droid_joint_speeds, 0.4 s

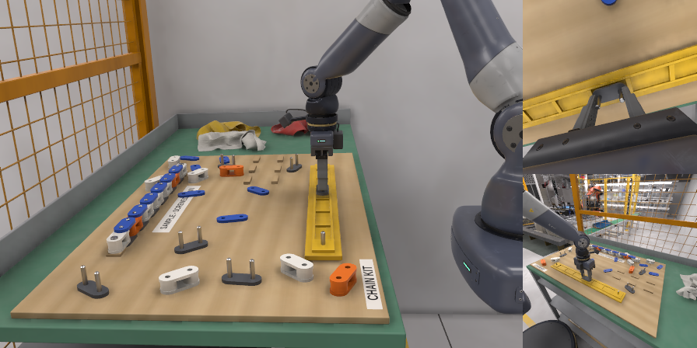R joints 34 37 95 0 47 -33, 412 -238 56, 0 0 -100, -2 -100 0, 45. Torso joints 505. Base. Camera 403 907 422, 12 -95 -29, -99 -11 -5

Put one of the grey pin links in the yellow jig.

[0.00, 0.02, 0.00, 0.00, -0.02, 0.02, 0.68, 0.000, 0.000, 0.000, 0.000]
